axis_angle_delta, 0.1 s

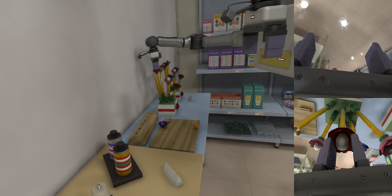R 586 -458 333, -10 3 -99, 4 -100 -4, 31. L 342 327 466, 0 0 -100, 0 -100 0, 94. Base. Camera 644 832 525, 2 -95 -30, -100 1 -9

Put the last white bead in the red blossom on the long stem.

right position: 0.0 0.1 0.0; rotation: -0.85 -0.52 0.09 0.1; gripper: 3.6
left position: 0.0 0.0 0.0
base: 0.0 0.0 0.0
